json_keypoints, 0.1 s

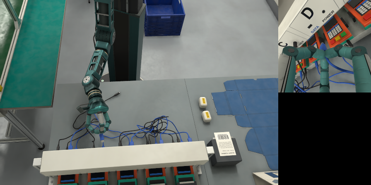R 577 183 153, 74 45 -49, -28 -45 -85, 1, tips 0 -7 135, 8 5 136, -9 5 137. Base. Camera 868 428 1086, -50 -15 -85, -35 94 4
{"arm": {"points": [487.8, 128.6, 211.3, 580.2, 188.0, 161.8, 574.2, 178.3, 143.5], "thumb": [0.0, -7.2, 134.6], "index": [8.2, 4.7, 136.0], "middle": [-9.1, 5.2, 137.1]}, "base": [0.0, 0.0, 0.000]}

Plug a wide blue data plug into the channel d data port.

{"arm": {"points": [487.5, 138.7, 219.9, 586.6, 191.1, 175.8, 580.2, 184.4, 158.0], "thumb": [0.0, -3.7, 132.5], "index": [0.2, -0.3, 130.0], "middle": [0.5, -0.3, 129.5]}}
